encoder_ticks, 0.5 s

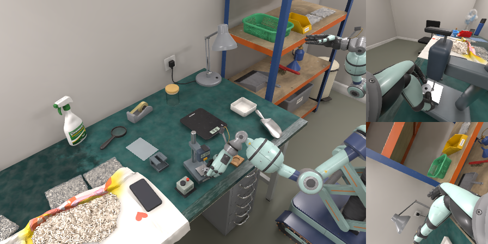R joints 48 14 -18 134 16 -90 125, 555 -91 376, 61 79 4, 77 -58 -26, 96, tips 15 -12 123, 21 106 124, 4 106 125, -13 107 122. L joints 20 49 9 84 1 -90 113, 508 722 45, 53 27 -80, 50 -86 4, 14, tips 17 -25 107, 18 -65 108, 6 -44 74, -10 -40 66. Torso joints 260. Camera -94 1339 1072, 58 -48 -65, -66 -75 -4
2590,2208,1846,3576,2229,1027,3466,96,15,-12,123,21,106,124,4,106,125,-13,107,122,2276,2609,2149,3003,2055,1023,3338,14,17,-25,107,18,-65,108,6,-44,74,-10,-40,66,260

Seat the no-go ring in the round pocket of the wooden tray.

2590,2208,1846,3577,2229,1027,3467,96,15,-12,123,21,106,124,4,106,125,-13,107,122,2257,2624,2153,3042,2075,999,3343,0,17,-31,105,19,-58,105,6,-44,71,-10,-40,63,260
